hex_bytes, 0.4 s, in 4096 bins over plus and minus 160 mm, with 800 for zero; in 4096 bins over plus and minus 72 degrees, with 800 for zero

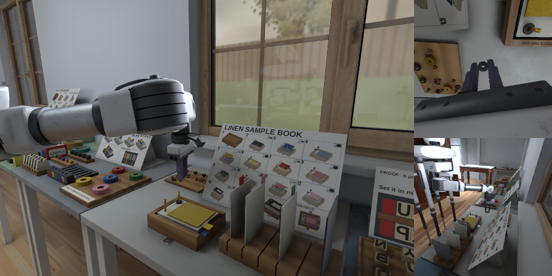R -91 296 749, 1 100 2, -36 2 -93, 19. Base. Camera 392, 0 21 98, 100 1 0

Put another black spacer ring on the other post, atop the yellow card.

91FCA17957FE8038D5DE8800800800
